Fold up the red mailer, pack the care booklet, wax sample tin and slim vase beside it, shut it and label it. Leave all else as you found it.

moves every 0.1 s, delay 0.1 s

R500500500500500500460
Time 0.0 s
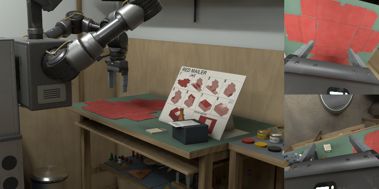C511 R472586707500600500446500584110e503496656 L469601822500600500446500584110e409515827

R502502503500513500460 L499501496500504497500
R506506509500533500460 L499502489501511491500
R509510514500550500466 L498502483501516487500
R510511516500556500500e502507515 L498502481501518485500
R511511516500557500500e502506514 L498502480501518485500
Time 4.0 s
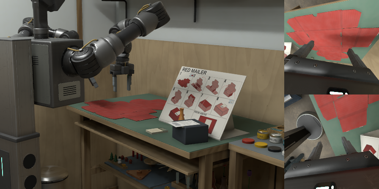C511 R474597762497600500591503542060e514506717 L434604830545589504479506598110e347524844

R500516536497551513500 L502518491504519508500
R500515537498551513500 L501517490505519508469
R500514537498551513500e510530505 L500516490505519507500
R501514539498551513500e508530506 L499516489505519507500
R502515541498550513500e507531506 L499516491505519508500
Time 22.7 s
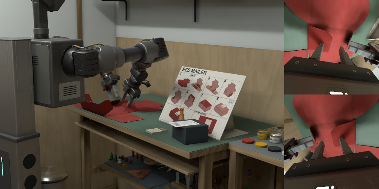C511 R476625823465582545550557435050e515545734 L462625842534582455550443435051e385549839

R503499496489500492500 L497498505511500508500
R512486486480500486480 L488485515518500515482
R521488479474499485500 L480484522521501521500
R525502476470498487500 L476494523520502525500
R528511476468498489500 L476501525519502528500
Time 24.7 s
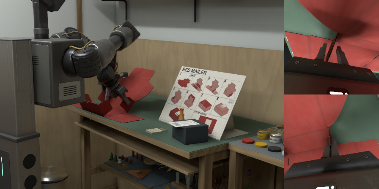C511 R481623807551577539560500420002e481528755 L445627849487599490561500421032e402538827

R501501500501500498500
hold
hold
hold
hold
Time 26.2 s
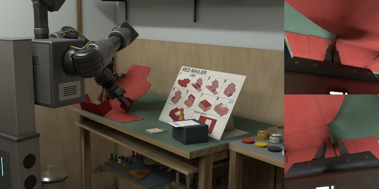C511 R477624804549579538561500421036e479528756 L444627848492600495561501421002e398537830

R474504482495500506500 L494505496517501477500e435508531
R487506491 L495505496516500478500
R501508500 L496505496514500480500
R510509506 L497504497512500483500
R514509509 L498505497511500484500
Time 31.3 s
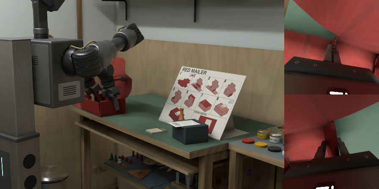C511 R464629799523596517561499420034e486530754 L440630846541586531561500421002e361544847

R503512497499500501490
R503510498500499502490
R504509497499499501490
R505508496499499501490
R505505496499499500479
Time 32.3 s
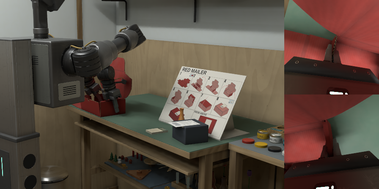C511 R465632797523596517560500420010e489531753 L440630846541586531561500420002e361544846

R505505499503499496497
R506507499504499495500
R506511499
R506513499502498497506
R506515499
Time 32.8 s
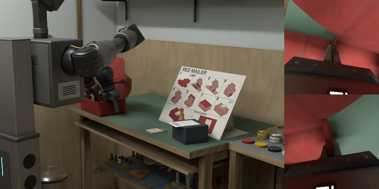C511 R466632797527594520560500420011e487531754 L440630846541586531561500420002e361544846

R506515498499499499500
R506514498499499499490
R506511498499499499494
R506506498499499499494
R505504498500499499495
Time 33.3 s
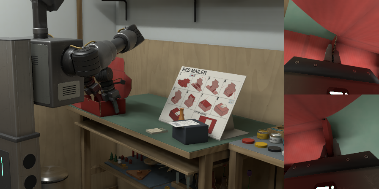C511 R466632797527594520560500420010e487532754 L440630846541586531561500420002e361544846

hold
R505504499501499500500
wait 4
L501503501501500498532
L500498500
L490479493
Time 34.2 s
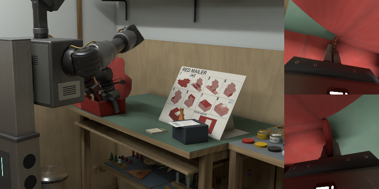C511 R466632797528594520560499420010e486532754 L440630845541586531560500420002e361544846

L481459485500497499540e486467498
L479455485496486500540e497458494
L484466490490473502534e512462491
L491481497484461503500e523473490
L494489499480453504500e528478489
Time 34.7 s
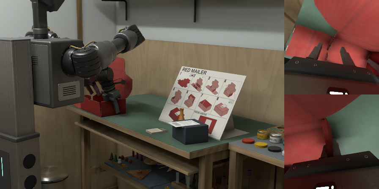C511 R466632797527594520561500420009e488532753 L433616841537587533572496431066e359532845

L495493499479449504500e528477487
L495494498479448504500e523476487
L497493498480449504500e518481489
L498495498480450504500e514494494
L498503497481454503500e509502498
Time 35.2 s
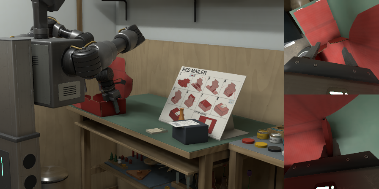C511 R466632797527594520561500420009e487532754 L430611840509598520599489507072e370521840

R502503499500500499510 L499512497484461503500e506506500
R498500498500502499507 L499515499490476502500
R494498496500504499500 L501513500495490501500
R494498496 L501509500
R497498498 L500507500500500500494
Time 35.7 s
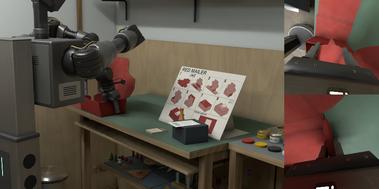C511 R465632796527594519559500419016e486531754 L430615839500600500582500558072e373524839

L500505500
R500500500501500500500 L502505501500500500486
L503504502
L504504503500501500495
hold
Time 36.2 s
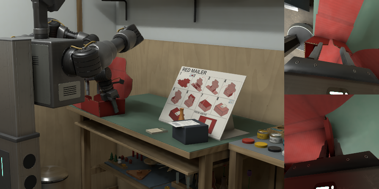C511 R464632795528594520558500418016e486531754 L430617839500600500581500558057e373525840

R501500501500500500492
R501500501500500500492
R501500501500500500492
R500500501500500500494
R499500501500499500495
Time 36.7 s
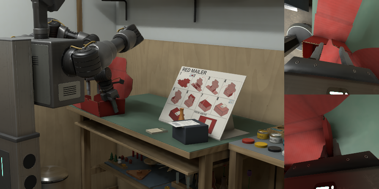C511 R465632795528594520557500418010e486531754 L431617840500600500582500558052e374525839

R499500501500499500495
R500500501500499501495
hold
R499501501
R499503501
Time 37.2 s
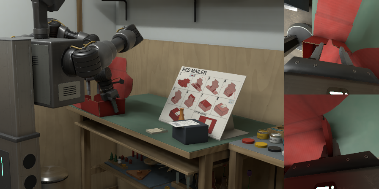C511 R465632795529594519557499417009e485531754 L431617840500600500582499558052e374525839

R499505501501498501508
R499508501
R499512501
R499514501
R499514501
R499513502501499500500
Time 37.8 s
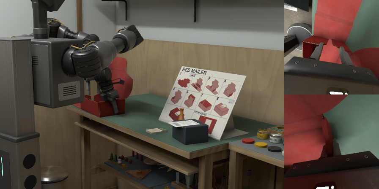C511 R465632795528594519557499418010e486532755 L431617840500600501582499558052e374525839

R500512502501499499490
R500507502
R500503502
R500502502
hold
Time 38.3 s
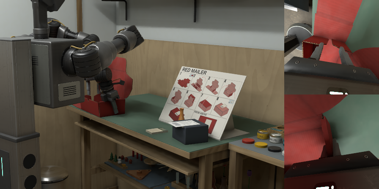C511 R465633795527595518557499418009e486533754 L431617839500600500582499558052e374525839

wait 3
L498498499500502500500
L496492497500503500530
L496491497
hold
hold
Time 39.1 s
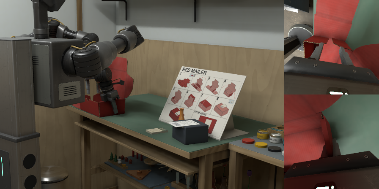C511 R464633795527595519558500419009e486532754 L430615839500600500583499555057e372523839

hold
hold
R501502500501501499510 L500501500
R500501498501502499505 L500505500
R499500495501503499500 L500509500
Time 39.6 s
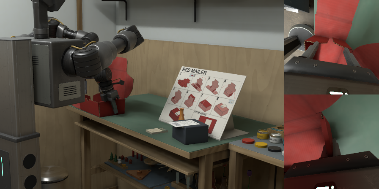C511 R464633795527595519558500418009e486532754 L430614839500600500583500555082e372523839

R499500495501503499500e495497502 L500510500
R500501497 L500508500500500500490
L500507499
L500508500500500500483
R501502500 L501507501
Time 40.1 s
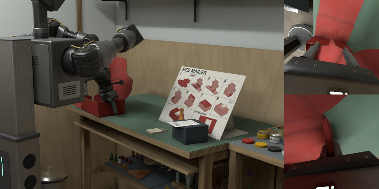C511 R464632794527594518555500416014e485531755 L430617839500600500583500555071e373525840

L501506501
L501506501499500501496
hold
L501505501500500500500
hold
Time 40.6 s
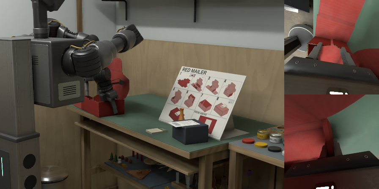C511 R464632794528594519555500416014e485531755 L430617839500600500583501555060e373525840

hold
hold
R501501500
R501499500500500499486
hold
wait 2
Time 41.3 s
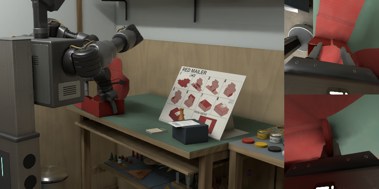C511 R464632794528594518555500416009e485531755 L430617839500600500583500555060e373525840

hold
R500502502
R500504502501499499508
R500507501
R500510501
R500512501
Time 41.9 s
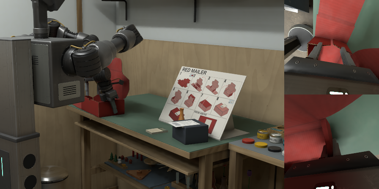C511 R464632794529594518554500416010e485531755 L430617839500600500583500556060e373525840

R500513501
R500513501
R500512502501498499490
R501507502
R501503502
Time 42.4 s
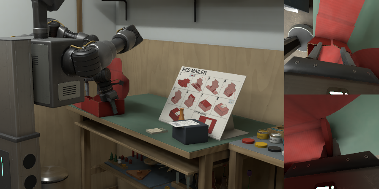C511 R464633794528594517554500416009e485532755 L430617838500600500583500555060e373526840

R501502502
hold
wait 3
L501493501
L500483502501503499470
L499481509504517496500
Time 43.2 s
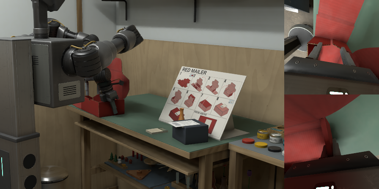C511 R464633794528594518555500416009e485532755 L430616839500600500583500555060e373525840

L496487516508533494500e479485501
R504502497 L495493522510543492500e472488503
R507502495501500499500 L496495523511546491500
R510502493 L496495523511546490500
R510501493 L496494522511546490500
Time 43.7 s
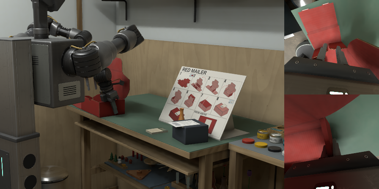C511 R465633793528594518555500417009e486532754 L428611847514598510599485500030e363519840

R510501493 L496494521511545490500
R509501493 L495495520511545491500e462504504
R510501493 L495495520512545491500
R510501493 L496494518511543491500e465513504
L498496511507529493500e475517505
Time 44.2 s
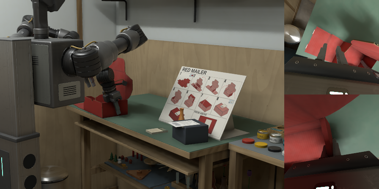C511 R469633790528594518555500417009e490531752 L426608857537593508569479431030e345521843

L499499505503514497500
hold
hold
hold
hold
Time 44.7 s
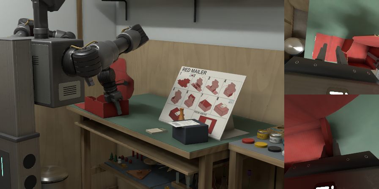C511 R470633789528594518555500417009e492531751 L426607859542591504554479418030e339525844

R502501499503500501500 L488506518493500495500
R502501499506500503500 L476512537486500491500
R502501499508500504500 L466518551481499487500
R500501501508500504500 L468522548481500487500
R500501500508500504500 L479537531483500488500
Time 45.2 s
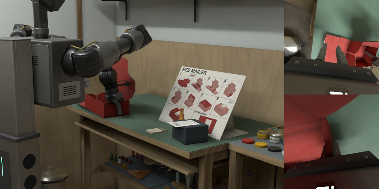C511 R470633789525594524555506417009e496531749 L419611870550586491551463423030e331533845

R501501499508500504500 L494547510487500491500
L513535480492499495500
L527509459497499498530e498507500
R501501500497500497500 L528484458500500499500
R498501503495500494500 L521474465
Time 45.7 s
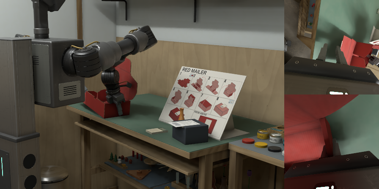C511 R471633788519593530554515417009e501532745 L418625872560576477546443432027e330547847

R497501506493500493500 L517474474
R498501505493499493500e474494515 L515478478
R499501503e482496510 L518481474501500501500
R500501501499499497500e491498505 L521483470503500502500
L523488466505500504500
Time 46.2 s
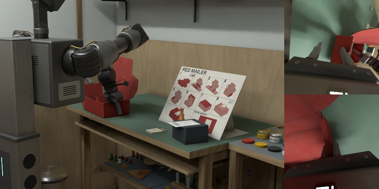C511 R470633789528594518555500416009e492530751 L427613857560576477545443431060e329541846

L524494465507500505500
L523499466508500505500
L521502469508500506500
L519504472510500507500
L518507474512500508500e540483497
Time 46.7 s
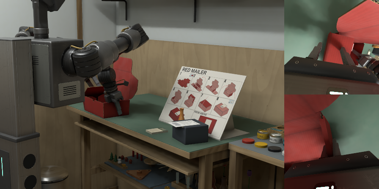C511 R470633789527594518555500416009e492531751 L437611841554583486550455425060e339536847

L516513477515500510500e548481494
L513518481516500511500
L509522487516501511500
L504525492514501511495
L498526494511501514500
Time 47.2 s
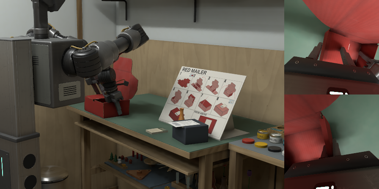C511 R470633789527595518555500416009e492531751 L444618832540591507554483418060e360529844

L494526495507501517488
L494527498504500514500
L496527500501500507490
L497523503499500502488
L498518502498500500474
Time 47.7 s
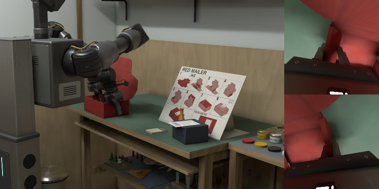C511 R470633788527595518555500417009e492531751 L442629831523596517555501417038e377530840

L498511504
L499506502499500499490
L498506504500500500490
L496506505500500500490
L496506506500500500490
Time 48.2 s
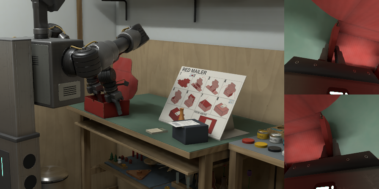C511 R470633788527595518555500417009e492531751 L440631833523596515555500417020e375533841

L497507505501500500491
L499507504502500498494
R500502503501500498508 L500507503504500495500
R500505503 L500510504503500495500
R500507503 L499514503e499509502
